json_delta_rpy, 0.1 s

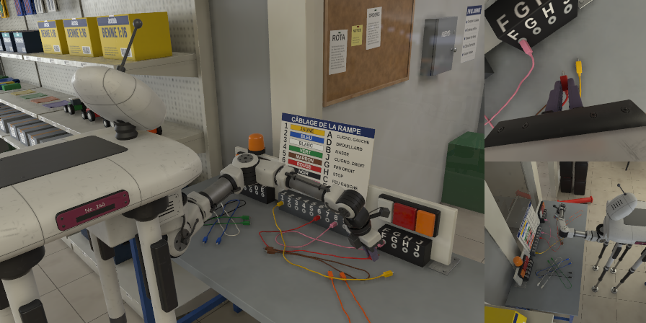R 745 -341 67, 40 -13 -91, -34 -94 -1, 12. Base. Camera -255 -865 800, 63 69 -35, 72 -69 -6

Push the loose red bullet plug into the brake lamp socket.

{"arm": {"position": {"x": 10.3, "y": -9.9, "z": 9.8}, "rotation": {"roll": -0.1, "pitch": -0.4, "yaw": 4.1}, "grip": 0.00}}
